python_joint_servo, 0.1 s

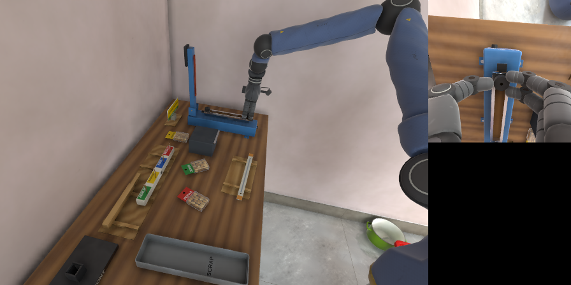R joints 30 126 -56 102 -63 25 16, 298 -920 92, 1 -1 -100, 39 92 0, 20, tips 0 -22 158, 15 20 160, -15 21 160. Torso joints 514. Base. Camera 683 -2 679, -19 -76 -62, -98 18 7
arm.servo_j([0.525, 2.205, -0.971, 1.781, -1.099, 0.445, 0.274])
arm.gripper.move(0.020)
arm.move_thumb(0.000, -0.022, 0.158)
arm.move_index(0.015, 0.020, 0.160)
arm.move_middle(-0.015, 0.021, 0.160)
torso.move(0.514)
base.move(0.000, 0.000, 0.000)

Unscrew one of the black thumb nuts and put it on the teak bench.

arm.servo_j([0.502, 2.214, -0.970, 1.781, -1.077, 0.458, 0.132])
arm.gripper.move(0.003)
arm.move_thumb(0.000, -0.018, 0.157)
arm.move_index(0.015, 0.014, 0.158)
arm.move_middle(-0.015, 0.015, 0.158)
